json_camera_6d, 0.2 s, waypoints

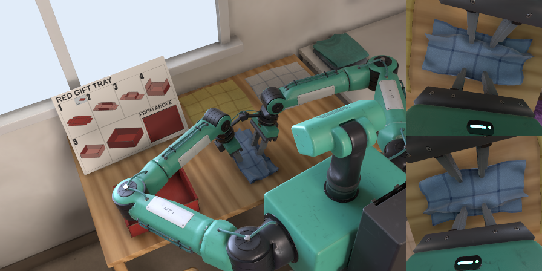R 194 42 1674, -18 76 63, -39 -64 66, 36. L 118 68 1660, 35 55 76, 41 64 -65, 38. Base. Camera 2040, -9 -68 -72
{"right": {"position": [0.194, 0.042, 1.674], "rotation": [-0.903, 0.130, -0.410, -0.392, -0.639, 0.661], "gripper": 0.036}, "left": {"position": [0.118, 0.068, 1.660], "rotation": [0.841, -0.540, -0.003, 0.408, 0.639, -0.653], "gripper": 0.038}, "base": [0.000, 0.000, 0.000]}

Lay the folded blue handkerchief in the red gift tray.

{"right": {"position": [0.195, 0.042, 1.674], "rotation": [-0.903, 0.130, -0.410, -0.392, -0.639, 0.662], "gripper": 0.039}, "left": {"position": [0.118, 0.068, 1.660], "rotation": [0.841, -0.540, -0.003, 0.408, 0.638, -0.653], "gripper": 0.038}, "base": [0.000, 0.000, 0.000]}
